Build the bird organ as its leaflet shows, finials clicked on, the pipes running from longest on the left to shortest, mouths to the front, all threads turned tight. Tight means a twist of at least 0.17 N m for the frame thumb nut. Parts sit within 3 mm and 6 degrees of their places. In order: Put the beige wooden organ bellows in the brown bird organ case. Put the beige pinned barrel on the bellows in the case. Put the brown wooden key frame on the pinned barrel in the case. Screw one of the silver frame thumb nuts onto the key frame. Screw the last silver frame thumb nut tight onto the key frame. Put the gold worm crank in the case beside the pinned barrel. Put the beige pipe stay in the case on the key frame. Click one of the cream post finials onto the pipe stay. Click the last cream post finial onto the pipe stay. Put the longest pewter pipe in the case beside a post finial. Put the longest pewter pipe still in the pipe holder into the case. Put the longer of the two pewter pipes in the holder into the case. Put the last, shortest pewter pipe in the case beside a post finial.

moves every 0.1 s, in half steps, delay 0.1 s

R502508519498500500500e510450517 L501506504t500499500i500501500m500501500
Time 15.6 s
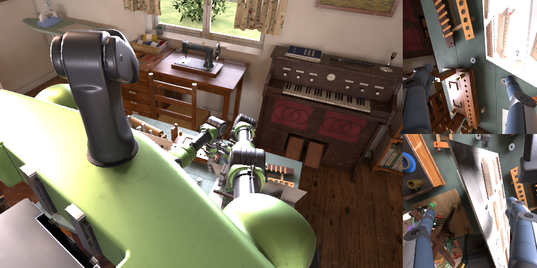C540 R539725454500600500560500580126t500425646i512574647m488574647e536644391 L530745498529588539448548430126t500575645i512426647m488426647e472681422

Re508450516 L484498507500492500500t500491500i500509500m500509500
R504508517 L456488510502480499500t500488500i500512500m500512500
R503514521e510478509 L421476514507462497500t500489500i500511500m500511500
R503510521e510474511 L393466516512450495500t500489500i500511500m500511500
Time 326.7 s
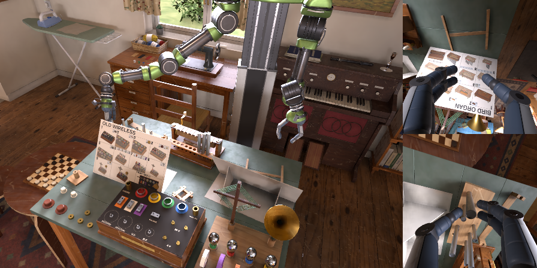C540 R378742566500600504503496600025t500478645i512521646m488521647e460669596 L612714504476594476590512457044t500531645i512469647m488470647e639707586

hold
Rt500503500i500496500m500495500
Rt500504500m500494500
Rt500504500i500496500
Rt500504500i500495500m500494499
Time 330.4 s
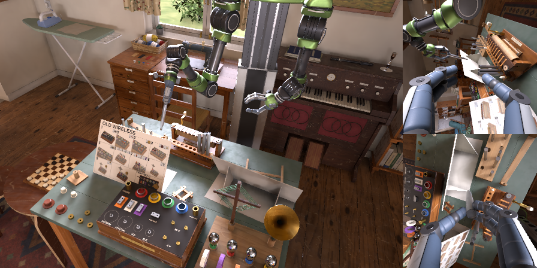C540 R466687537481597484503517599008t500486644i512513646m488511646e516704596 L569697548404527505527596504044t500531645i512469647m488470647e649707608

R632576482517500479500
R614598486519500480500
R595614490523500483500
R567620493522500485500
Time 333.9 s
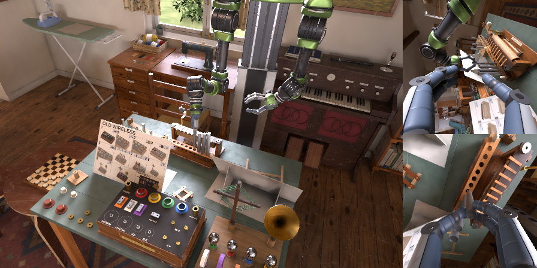C540 R500726534498600506491494599008t500486645i512513646m488510646e534708612 L568697548404527505527596504044t500531645i512469647m488470647e649707608

R499538498
R499534498
R500526498
R499522496
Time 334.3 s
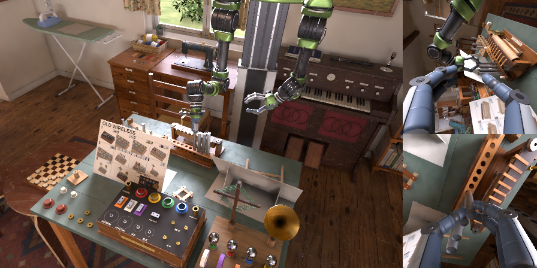C540 R500732534498600506491494599008t500486645i512513646m488510646e535708615 L568697548404527505527596504044t500531645i512469647m488470647e649707608

R500520498
R499520498
R499518498
R499518496
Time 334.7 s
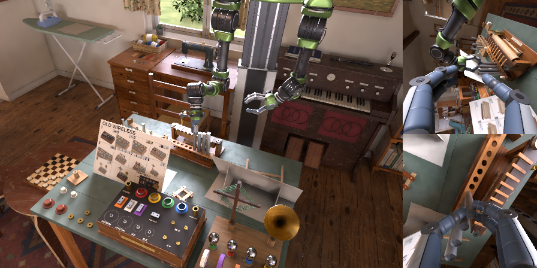C540 R500734534498600506491494599008t500486645i512513646m488510646e535708616 L568697548404527505527596504044t500531645i512469647m488470647e649707608

R501516496
R500516498
hold
hold
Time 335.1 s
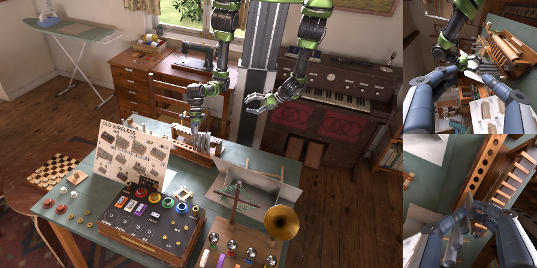C540 R500736534498600506491494599008t500486645i512513646m488510646e536708616 L568697548404527505527596504044t500531645i512469647m488470647e649707608

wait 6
Rt500504499i500497499m500497499
Rt500501500i500499500m500499500
Rt500498500i500502500m500501500
Rt500497500i500503500m500503500
Rt500496500i500504500m500504500
Rt500495500i500506500m500508500
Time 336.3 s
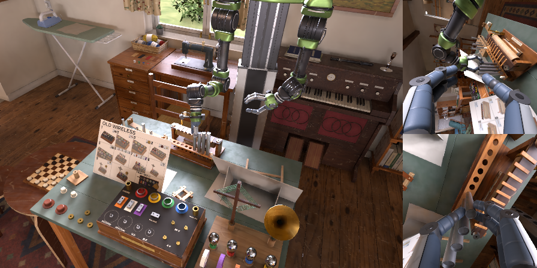C540 R500737534498600506491494599014t500483645i512516646m488513646e536708616 L568697548404527505527596504044t500531645i512469647m488470647e649707608

Ri500504500
Ri500503500
hold
hold
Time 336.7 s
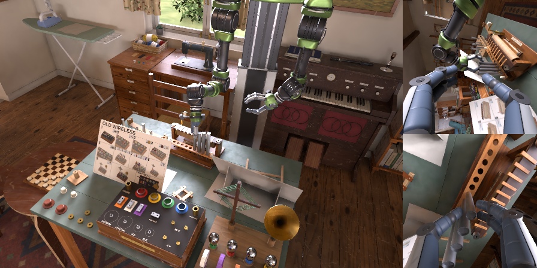C540 R500737534498600506491494599023t500479645i512520646m488519646e536708616 L568697548404527505527596504044t500531645i512469647m488470647e649707608

Rm500501500
hold
R500494498
R500472498
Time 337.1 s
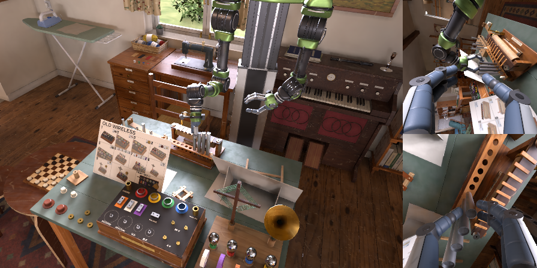C540 R500737534498600506491494599024t500479645i512520646m488520646e536708616 L568697548404527505527596504044t500531645i512469647m488470647e649707608

R489448502
R468432507500502500500
R439432516500504500500
R407442527500504498500
